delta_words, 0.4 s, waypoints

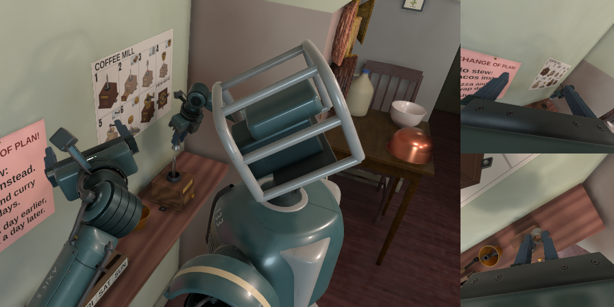R -109 694 1169, -30 93 22, 62 1 78, 21. L -211 363 580, -44 7 89, 85 -29 44, 110. Base. Camera 901, 6 53 85, 99 -10 0

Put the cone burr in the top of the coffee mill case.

R left 1 up 28 near 62 ccw 6 close 12 L right 0 B500500500
